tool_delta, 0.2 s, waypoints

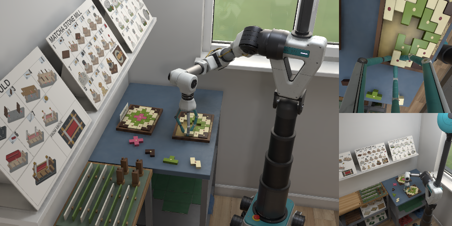R 89 1281 1767, 1 100 -1, 90 -2 -43, 27, tips 0 -20 199, 17 10 200, -17 10 199. Base. Camera 2198, 0 55 83, 100 0 0

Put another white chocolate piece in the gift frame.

R500502501500500500485t500503500i495497499m504498499 B500500500
